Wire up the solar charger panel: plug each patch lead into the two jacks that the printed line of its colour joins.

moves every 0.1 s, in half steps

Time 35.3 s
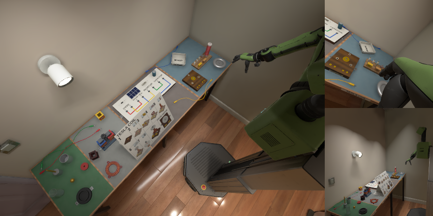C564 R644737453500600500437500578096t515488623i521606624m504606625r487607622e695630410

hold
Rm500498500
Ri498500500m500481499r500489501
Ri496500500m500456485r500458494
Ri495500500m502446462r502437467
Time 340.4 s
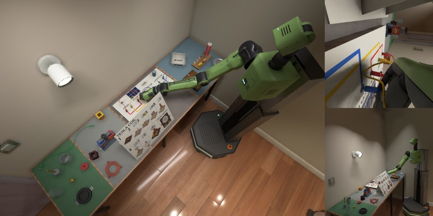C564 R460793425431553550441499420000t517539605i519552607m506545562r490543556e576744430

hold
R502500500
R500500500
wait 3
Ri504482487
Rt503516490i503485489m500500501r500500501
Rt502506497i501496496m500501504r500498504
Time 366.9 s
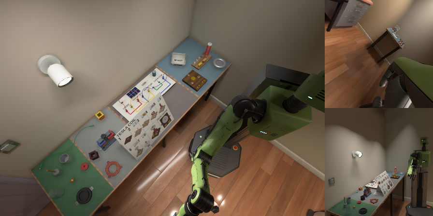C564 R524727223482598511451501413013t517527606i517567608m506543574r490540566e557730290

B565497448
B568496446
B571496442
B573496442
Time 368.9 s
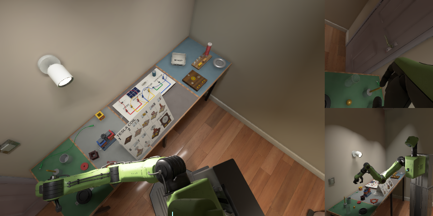C564 R370728254498598521401501484013t517527606i517567608m506543574r490540566e445730269

B560497455
B557497457
B553498459
R500500500 B549498465
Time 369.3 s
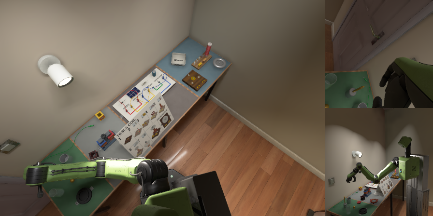C564 R351728270501598521400501497013t517527606i517567608m506543574r490540566e427730275

B545498467
B541499469
B536499475
B532499478
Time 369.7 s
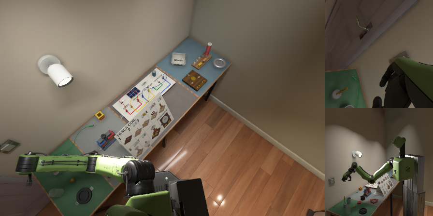C564 R339728283503598521400501506013t517527606i517567608m506543574r490540566e415730280

R502498500 B527499481
R502498498 B522500486
B518500490
B513500491
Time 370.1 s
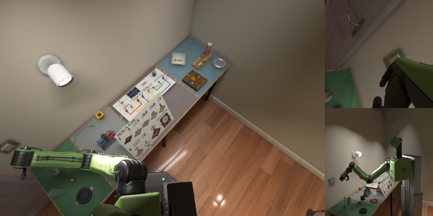C564 R334728288503598520401501510013t517527606i517567608m506543574r490540566e408730284

B508500493
hold
hold
B500500500
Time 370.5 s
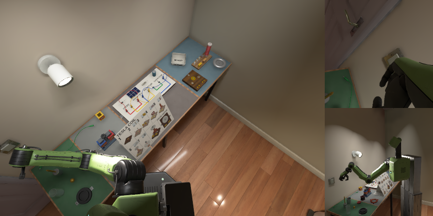C564 R332727289503598520401501511013t517527606i517567608m506543574r490540566e406730284

E492498
E469495
E436490
E402485
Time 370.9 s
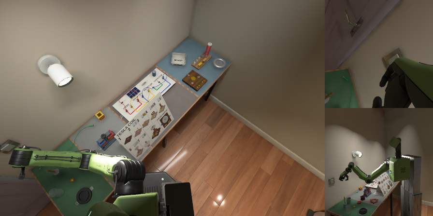C564 R332728289503598521401501511013t517527606i517567608m506543574r490540566e406730284

E374481
E358479
E356479
E367480
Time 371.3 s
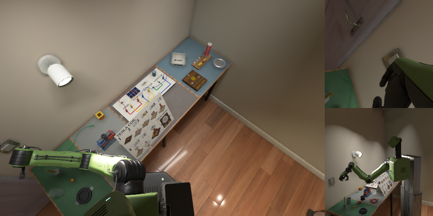C564 R332728289503598521401501511013t517527606i517567608m506543574r490540566e406730284

E392484
E427489
hold
hold
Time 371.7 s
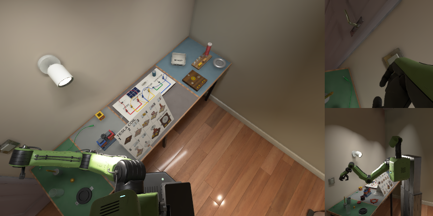C564 R332728289503598521401501511013t517527606i517567608m506543574r490540566e406730284

hold
hold
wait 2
R500504500
R499526510497506495500
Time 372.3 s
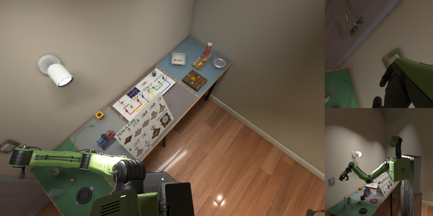C564 R332728289503598521401501511013t517527606i517567608m506543574r490540566e406730284

R500550521497512491500
R501572532496516486500
R505584537497518484500
R508592540497520484500
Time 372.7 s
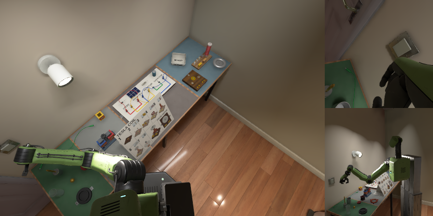C564 R333739294512598518402509519013t517527606i517567608m506543574r490540566e409733287

R510592541496522486500
R514592542496522486500
R516590543498522487500
R520592542497522489500
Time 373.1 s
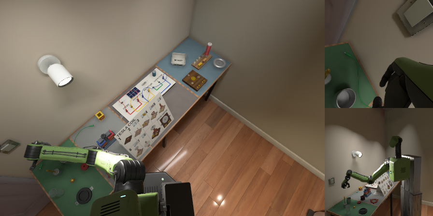C564 R336760303527596511409521535013t517527606i517567608m506543574r490540566e413736290

R524590543499522491500
R526588544500522494500
R524588545501522498500
R522588544501524504500
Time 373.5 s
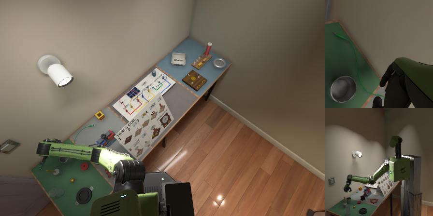C564 R341779312533594505417526549013t517527606i517567608m506543574r490540566e418739294

R520586544501524511500
R510570535501522517500
R502554526499518523500
R495536515499514523500
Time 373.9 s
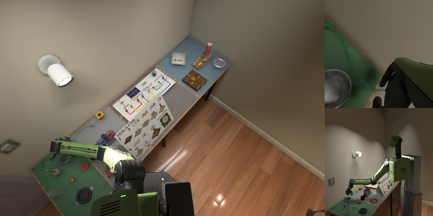C564 R343794319523597501423518562013t517527606i517567608m506543574r490540566e425742297

R495522509498508518500
R495510503499504510500
hold
hold
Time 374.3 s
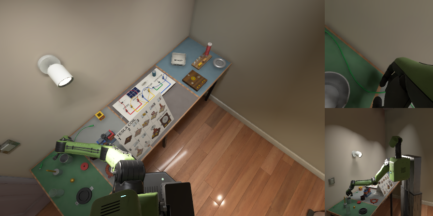C564 R342798320515599499425512565013t517527606i517567608m506543574r490540566e427744297

hold
R500498500
hold
R499498502
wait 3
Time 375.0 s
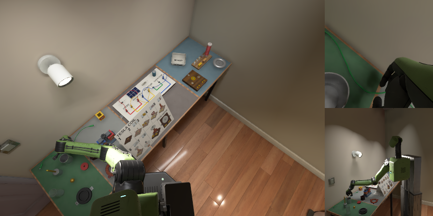C564 R342797320515599499425512565013t517527606i517567608m506543574r490540566e427744297

R496510499500500506500
R491520495499498510500
R489528495498498512500
R489528495498498514500
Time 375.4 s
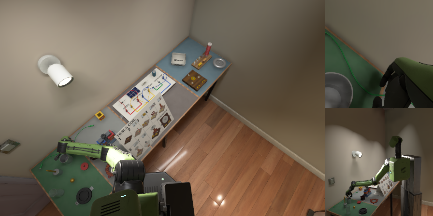C564 R340801320509600499424508564013t517527606i517567608m506543574r490540566e428745297

R493530496498498512500
R494526494498498512500
R495522496499498510500
R497518497500498508500
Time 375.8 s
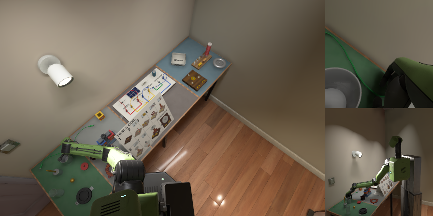C564 R338806319502600497422503563013t517527606i517567608m506543574r490540566e430746296

R498516499
R498512499499498504500
hold
hold
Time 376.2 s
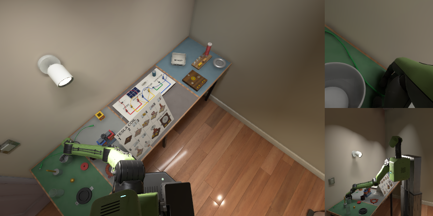C564 R338809319498600497422500562013t517527606i517567608m506543574r490540566e430747296

hold
R500502500
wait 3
R500502500
hold
hold
R501504498
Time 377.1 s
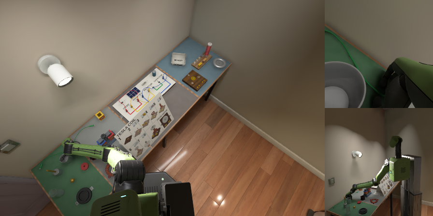C564 R337809319498600497421500562013t517527606i517567607m506543574r490540566e430747296

hold
hold
Rt500504500i500496501
Rt500505500
R502504501i500495500
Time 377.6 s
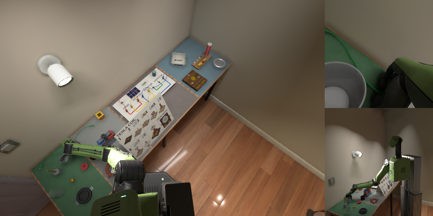C564 R337809319498600497421500562008t517531606i518564608m506543574r490540566e430747295

Ri500495500
Rt500501500
Rt500501500i500496500
Rt500503500i500496500
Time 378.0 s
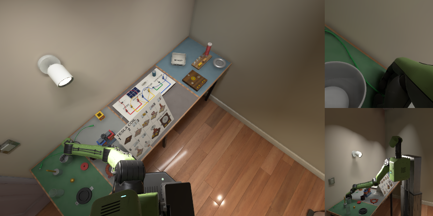C564 R337809319498600497421500562003t517533606i518560607m506543574r490540566e430747296

Rt500503500i500496500
Rt500503500i500496501
Rt500503500i500496501
Ri500496500
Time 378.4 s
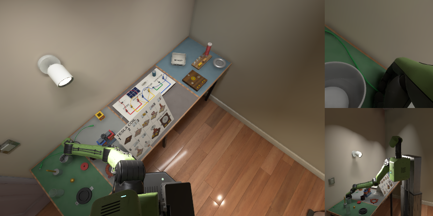C564 R337809319498600497421500562000t517536606i519555608m506543574r490540566e430747296

Rt500503500i501495500
Rt500503500i501495500
Rt500504500
Rt500504500i500495499
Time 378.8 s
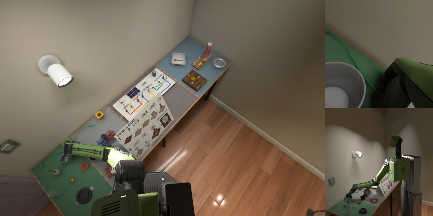C564 R337809319498600497422500562000t518538607i519552608m506543574r490540566e430747296

Rt500500499i500499499
Rt501508495i502492495m500501499r500500499
Rt502516490i503485490m500500497r500500497
Rt503521486i503481486m500500497
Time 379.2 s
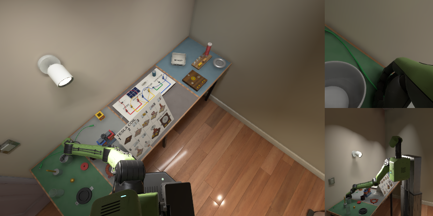C564 R337809319498600497421500562000t518539606i521551607m506543572r490540564e430747296

Rm500500497r500500497
R502504501m500500497r500500497
Rt504519488m500500497r500500497
Rm500500497r500500497
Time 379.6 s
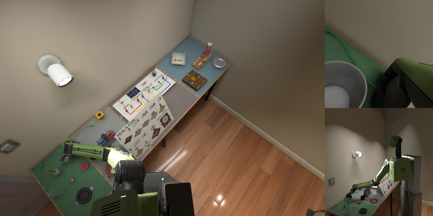C564 R337809319498600497421500562000t517541605i520549607m506543568r490541560e430747295

Rm500500497r500501497
R499498502499504496500i504483487m500500497
R499494502498506493500m500500497r500501498
R499486502497510491500r500501498
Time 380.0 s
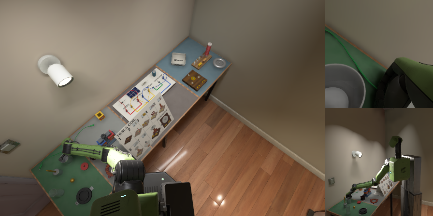C564 R338809319501600496423503564000t517541605i520549607m506544565r490542557e429746295

R498480499495510488500t504519487m500501498
R498478499495510488500r500501499
R501482498497508491500m500501499
R502490501498506493500
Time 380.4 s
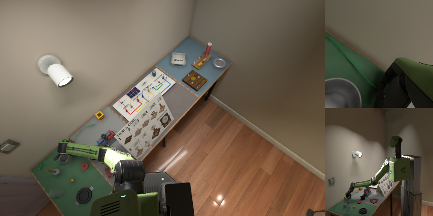C564 R338805318508599493428511569000t517541605i520549607m506545563r490543556e425744295

hold
hold
hold
hold
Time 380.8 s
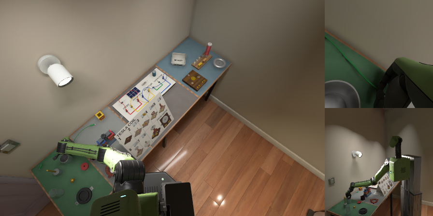C564 R338805319509599492429512569000t517541605i520549607m507545563r490543556e424743295

hold
R501502498
hold
hold
R500500500
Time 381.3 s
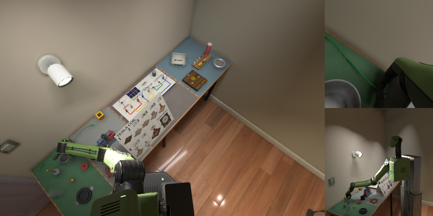C564 R338805318509599492429512569000t517541605i520549607m507545563r490543556e424743295

hold
R500496500
R498482499500504500500
R497464497498508499500
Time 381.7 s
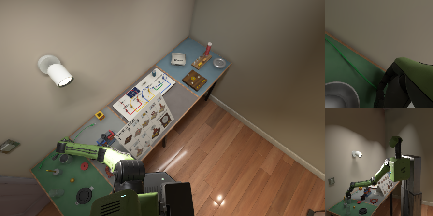C564 R338803318509599492430512570000t517541605i520549607m507545563r490543556e424743295

R497446495497512497500
R498432493497514497500
R498422493497514497500
R498414493499512497500
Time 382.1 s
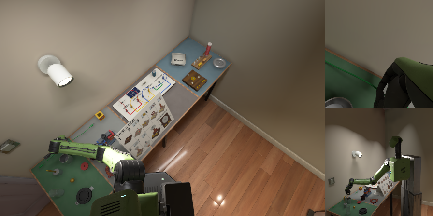C564 R337788317509599489437514577000t517541605i520549607m507545563r490543556e423741296

R498408493501508498500
R498408493500506500500
R498408493502502501500
R500410494503498503500
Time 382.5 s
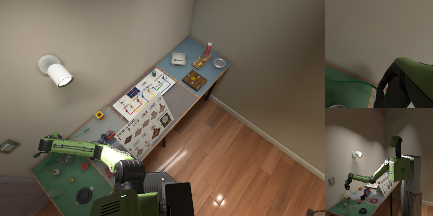C564 R337769316509599490440513579000t517541605i520549607m507545563r490543556e420738298

R500410494505494504500
R499408496506490506500
R500408494510488509500
R502408492510486509500
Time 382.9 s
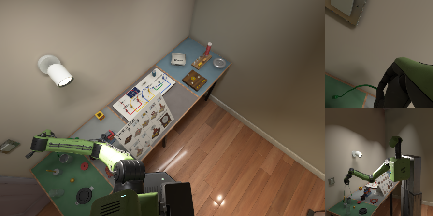C564 R337750315503600496434505575000t517541605i520549607m507545563r490543556e418735300

R503410490510486509500
R505410489510486509500
R506410487510486509500
R509410486509486511500
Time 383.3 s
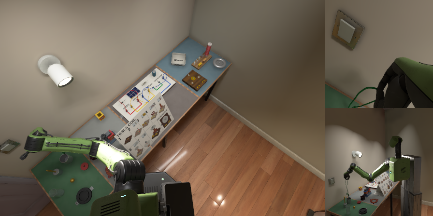C564 R338731313497600503426495568000t517542605i519549607m507545563r490543556e415731302

R512412483512486514500
R513418479514482517500i504482486
R514422475515482519500
R516428469514482521500
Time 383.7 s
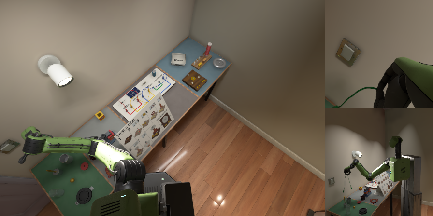C564 R340714309483598512421479557000t517542605i520549607m507545563r490543556e413729302

R515436459513480519500
R512444447512476516500
R508454433508474515500
R507462423506472514500
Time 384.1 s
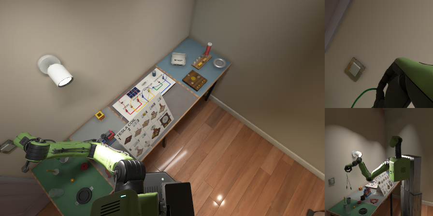C564 R342703298468594515416465541000t517542605i520549607m507545563r490543556e412729299

R509466419505472512500
R511468418505472512500
R515468419504472514500
R519466420506472514500
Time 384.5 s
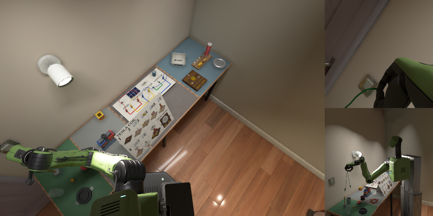C564 R344696281457590511413456522000t517542605i520549607m507545563r490543556e408731288

R522462423505472516500
R525462426505474516500
R528464431505476516500
R527466439505478516500
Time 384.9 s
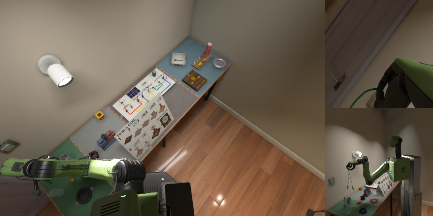C564 R349688266445583506417445504000t517542605i520549607m506545563r490543556e406732275

R526470451504482514500
R520476462503486511500
R513486479
hold
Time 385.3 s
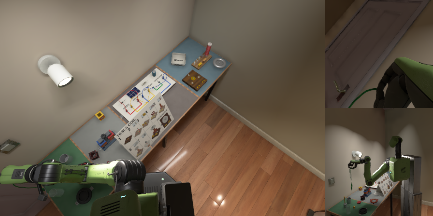C564 R353684260439579503421439496000t517542605i520549607m507545563r490543556e405732268

R501500498
hold
hold
hold
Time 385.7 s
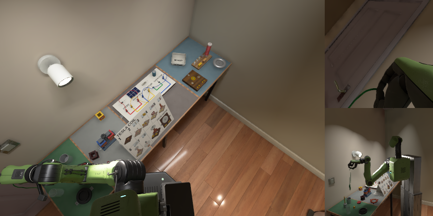C564 R353684260439580502420439496000t517542605i520549607m506545563r490543556e405732268

hold
hold
B499500501
B496500504
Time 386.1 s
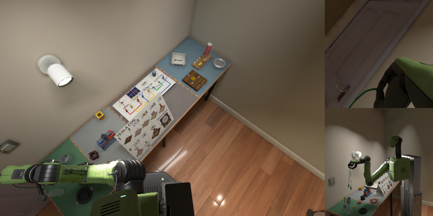C564 R353684260439580502420440496000t517542605i520549607m506545563r490543556e405732268

B491500508
B485500512
B480500516
B475500521
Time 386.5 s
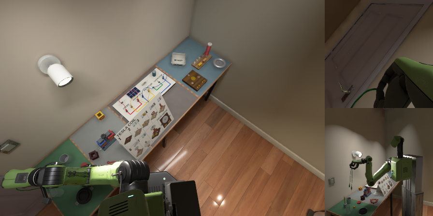C564 R358684255439580500421440493000t517542605i520549607m507545563r490543556e410732265

B471499525
R501498498 B466499529
B462499532
B457499534
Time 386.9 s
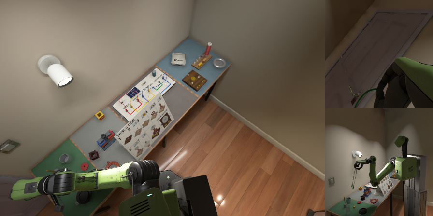C564 R370684245440580495421440486000t517542605i520549607m506545563r490543556e420732260

R503498499499500502500 B453498539
B448498543
R503500499 B445498545
B442497547
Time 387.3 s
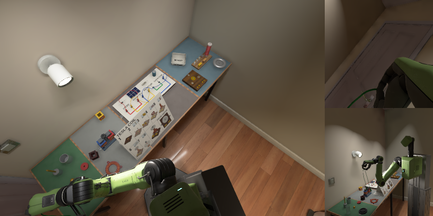C564 R390684233440579487424439477000t517542605i520549607m506545563r490543556e437732254

B439497552
B435497553
B432497554
B430496558
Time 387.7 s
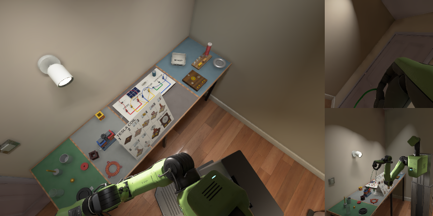C564 R417684221443579478429439465000t517542605i520549607m506545563r490543556e460732250

B428496560
B426496561
B424495561
B423495564
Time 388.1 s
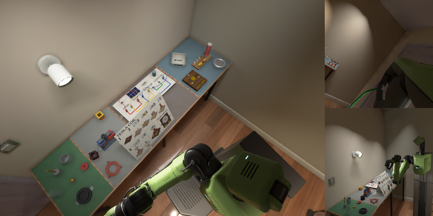C564 R450684212448579468436439453000t517542605i520549607m506545563r490543556e486732248

B422495563
B422495563
B421495564
B421495564
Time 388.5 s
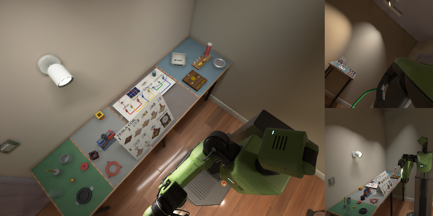C564 R485684210455579459446439442000t517542605i520549607m506545563r490543556e514732252

B422495563
B423495563
B424495562
B425495561
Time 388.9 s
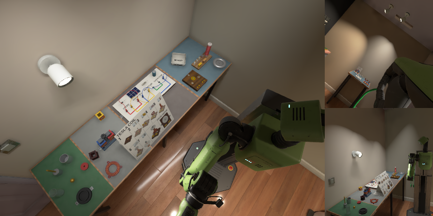C564 R516684214462579452456439434000t517542605i520549607m506545563r490543556e540732262

B427495559
B428496557
B431496555
B434496554
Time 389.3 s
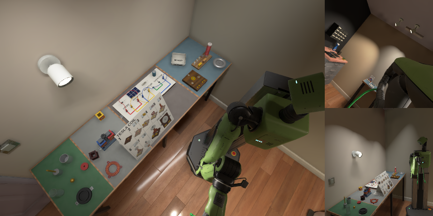C564 R550684225472579445470439427000t517542605i520549607m507545563r490543556e563732275

B437496552
B440497547
B443497544
B447497542
